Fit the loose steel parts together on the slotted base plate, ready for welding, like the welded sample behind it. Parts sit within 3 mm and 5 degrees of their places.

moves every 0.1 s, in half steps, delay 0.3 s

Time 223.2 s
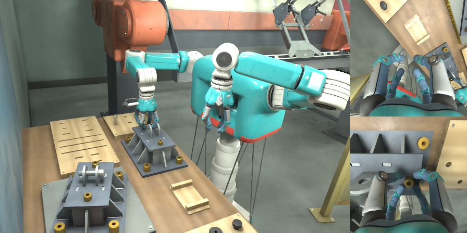C525 R478633508503600502531497595031t500478623i523500623m500522623r477500623e457582577 L535594438499600501417500444032t500523623i523500623m500477623r477500623e606554422

R484460518500518496500
R465466534499524494500
R448480547501530494500
R441494556501532492500
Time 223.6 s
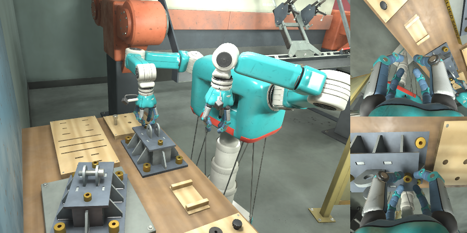C525 R477628509504600502535497594032t500478623i523500623m500523623r477500623e457580578 L535594438499600501417500444032t500523623i523500623m500477623r477500623e606554422

R439502556499532492500
R439506556499534492500
R439508556501534492500
R439508556501532492500
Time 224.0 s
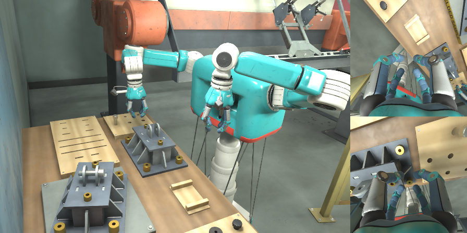C525 R466625519510600500555494583032t500478623i523500623m500523623r477500623e454578589 L535594438499600501417500444032t500523623i523500623m500477623r477500623e606554422

R439508556501532494500
R439510556501532494500
R441512556499532492500
R450516547499528494500
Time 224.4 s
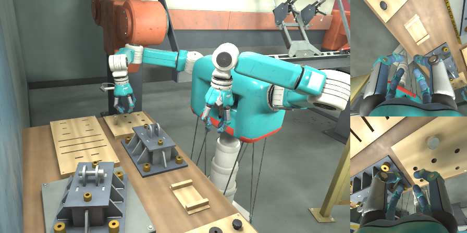C525 R452628531516599498574490567032t500478623i523500623m500523623r477500623e452580603 L535594438499600501417500444032t500523623i523500623m500477623r477500623e606554422

R465520534500520496500
R482520518500512498500
R495514507
R500508502
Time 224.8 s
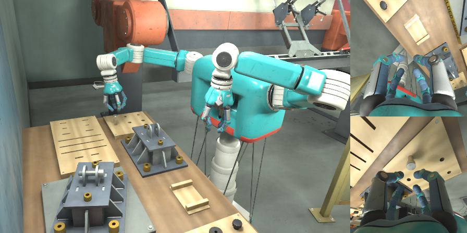C525 R441631541520598494585486550032t500478623i523500623m500523623r477500623e452582614 L535594438499600501417500444032t500523623i523500623m500477623r477500623e606554422

R502502500
hold
hold
R502506502t500498500i502500500m500502500r498500500
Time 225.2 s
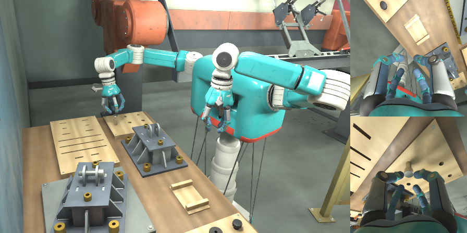C525 R438635544520598493588485546032t500478623i523500623m500523623r477500623e452583616 L535594438499600501417500444032t500523623i523500623m500477623r477500623e606554422

R502516502
R502522502
R502522502
R502518502
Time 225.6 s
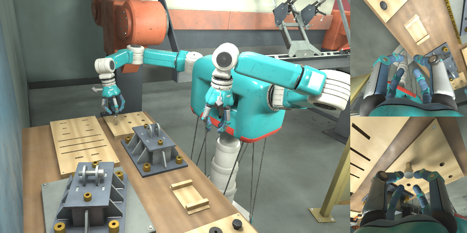C525 R438636544520598493588485546033t500477623i524500623m500523623r476500623e452584616 L535594438499600501417500444032t500523623i523500623m500477623r477500623e606554422

R502512500
hold
hold
hold
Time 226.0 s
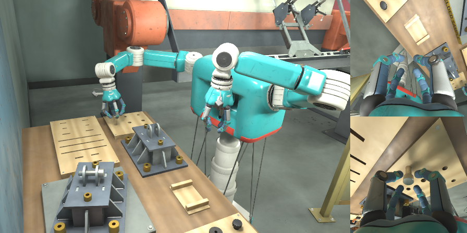C525 R439641544520598493588485546035t500476623i525500623m500524623r475500623e452586616 L535594438499600501417500444032t500523623i523500623m500477623r477500623e606554422

Rt500504500i496500500m500496500r505500500
hold
Rm500496500r505500500
R500498502t500504501i496500501m500496501r505500500
Ri496500500m500496500r505500500
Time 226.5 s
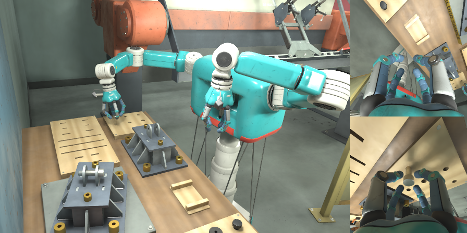C525 R439642544520598493588485546032t500478623i523500623m500523623r477500623e452587616 L535594438499600501417500444032t500523623i523500623m500477623r477500623e606554422

Rt500504500i495500500m500495500r505500500
Rt500505500i494500500m500494500r505500500
Rt500501499i499500499m500499499r502500499
R502496502502500500500t500510495i486500493m500486493r515500492
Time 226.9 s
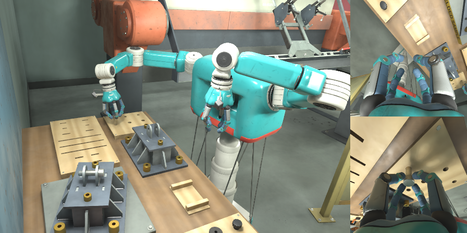C525 R438642544520598493588485546023t500482623i519500623m500519623r483500623e452587616 L535594438499600501417500444032t500523623i523500623m500477623r477500623e606554422

Rt500518489i474500483m500474483r527500482
Rt500524484i467500476m500467476r533500475
R502496500t500523486m500469477r531500477
R502490500t500522486
R502478500r530500478
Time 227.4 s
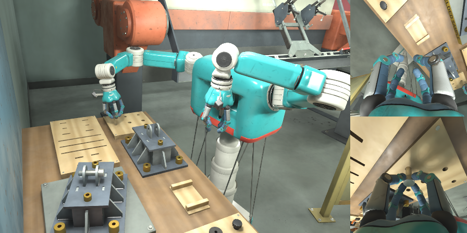C525 R438642544520598494588485546019t500484623i517500623m500516623r485500623e452587616 L535594438499600501417500444032t500523623i523500623m500477623r477500623e606554422

R502466502m500469477
R502460502
R502450500
R502438500
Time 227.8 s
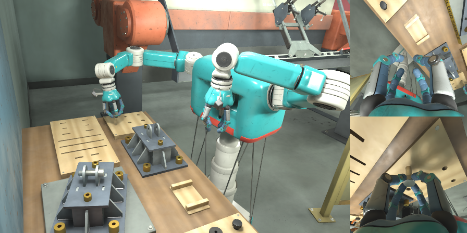C525 R438641544520598494588485546017t500485622i517500622m500516622r486500622e452586615 L535594438499600501417500444032t500523623i523500623m500477623r477500623e606554422

R502444502
R502472502
hold
hold
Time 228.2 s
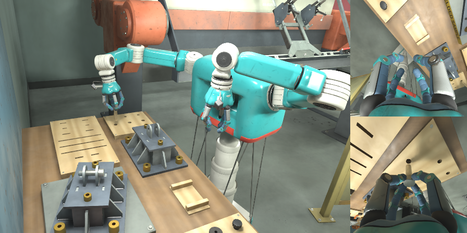C525 R439630544520598494588485546017t500485622i517500622m500516622r486500622e453581615 L535594438499600501417500444032t500523623i523500623m500477623r477500623e606554422

hold
B499500500
B491500496
B477500488
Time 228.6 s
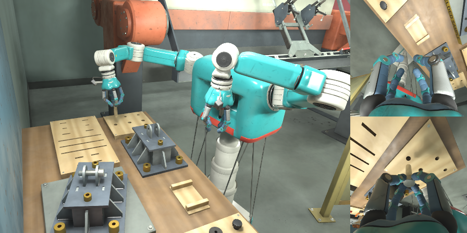C525 R439627544520598494588485546017t500485622i517500622m500516622r486500622e453580615 L535594438499600501417500444032t500523623i523500623m500477623r477500623e606554422

B463500481
B454500477
R504494504 L504496504 B452500474
B456499473
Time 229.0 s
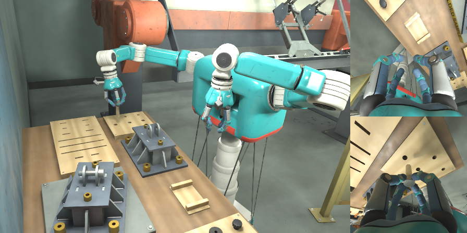C525 R442627548521598494588484544017t500485622i517500622m500516622r486500622e458580620 L536595440499600501416500445032t500523623i523500623m500477623r477500623e608554424

B466498477
Rt500521487m501469477 B480498482
R498498496m501469477
Rm501469477
